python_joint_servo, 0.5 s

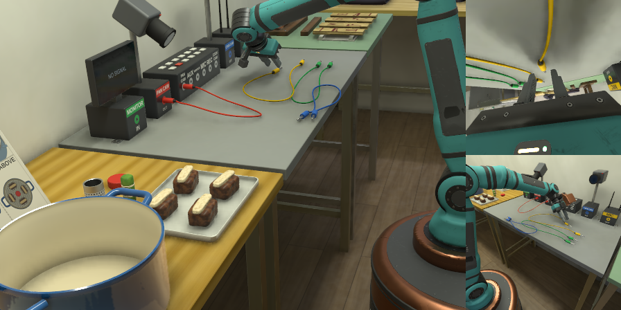R joints -17 10 101 -46 78 108, 741 39 901, 15 -69 -71, 98 21 0, 30. Camera -571 1464 1439, 67 -62 -41, -70 -71 -6
arm.servo_j([-0.289, 0.168, 1.771, -0.799, 1.364, 1.892])
arm.gripper.move(0.030)

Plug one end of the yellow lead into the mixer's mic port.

arm.servo_j([-0.272, 0.180, 1.801, -0.810, 1.323, 1.912])
